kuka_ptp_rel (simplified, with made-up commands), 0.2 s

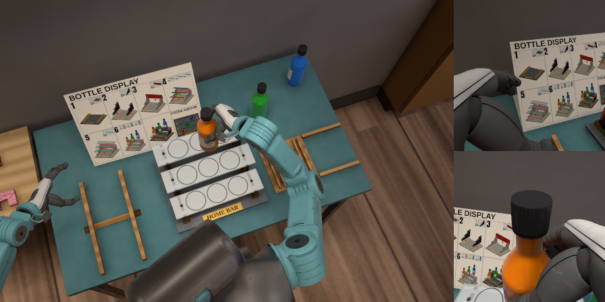R joints 46 28 -12 126 44 -102 67, 502 -168 360, 12 58 -80, 97 -25 -3, 50, tips 13 15 127, 25 78 126, 2 82 125. L joints 54 75 -53 113 88 -38 43, 496 249 271, -2 -65 -76, -100 2 0, 92, tips 18 -23 124, 24 -129 111, 4 -132 118. Torso joints 314. Base. Camera -9 -17 1493, 35 -15 -93, -37 -93 1

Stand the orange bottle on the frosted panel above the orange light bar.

R: PTP_REL {A1 -3.92, A2 0.29, A3 0.48, A4 2.45, A5 4.88, A6 2.39, A7 -4.27}
R: GRIP(35.0)
L: PTP_REL {A1 0.14, A2 0.04, A3 0.06, A4 0.17, A5 -0.11, A6 -0.14, A7 0.24}
L: GRIP(92.1)
SET_torso({t1 -0.9})
